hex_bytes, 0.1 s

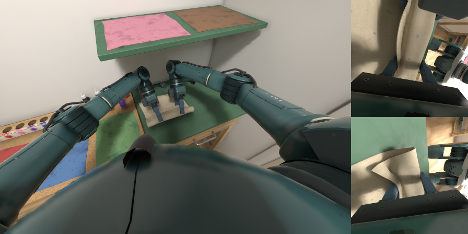R 23 470 381, 14 78 -60, 31 -61 -73, 54. L -81 470 337, 34 78 -53, 30 -62 -72, 54. Base. Head -13 54. Camera 1309, 0 81 59, 100 0 0

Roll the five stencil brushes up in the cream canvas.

7FD80D7EF8008008008A680080A7F68008008008A2800800800800800
